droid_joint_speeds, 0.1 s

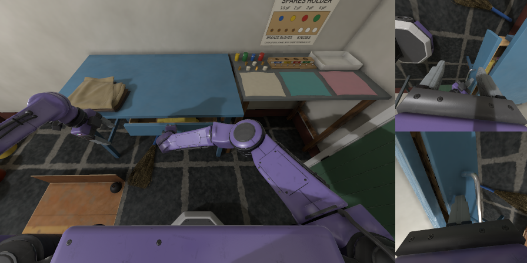R joints 82 -15 55 62 -121 -71 39, 590 129 752, 78 1 -63, -63 -1 -78, 0. L joints 89 89 89 112 -55 -87 -43, 458 374 903, 17 -26 -95, 98 0 18, 70. Torso joints 696. Base. Head 0 55. Camera 120 0 1402, 58 0 -82, 0 -100 0

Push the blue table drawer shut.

[-0.06, -0.08, -0.06, -0.24, -0.06, 0.12, -0.05, 1.00, 0.00, -0.01, 0.00, 0.00, 0.00, 0.00, 0.01, 0.25, 0.000, 0.000, 0.000, 0.00, 0.00, 0.00]
